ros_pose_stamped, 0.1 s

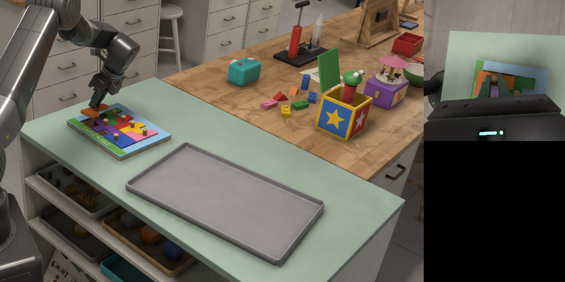R 514 510 79, -30 29 -91, 85 52 -12, 14. Base. Camera -29 -978 919, 48 71 -52, 86 -50 11
pose: {position: {x: 0.5138, y: 0.5101, z: 0.0789}, orientation: {x: -0.489, y: -0.845, z: -0.052, w: 0.210}}
gripper: {position: 0.0138}
base: {forward: 0.0000, left: 0.0000, turn_left: 0.000}

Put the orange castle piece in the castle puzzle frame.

pose: {position: {x: 0.5136, y: 0.5103, z: 0.0793}, orientation: {x: -0.481, y: -0.839, z: -0.078, w: 0.240}}
gripper: {position: 0.0002}
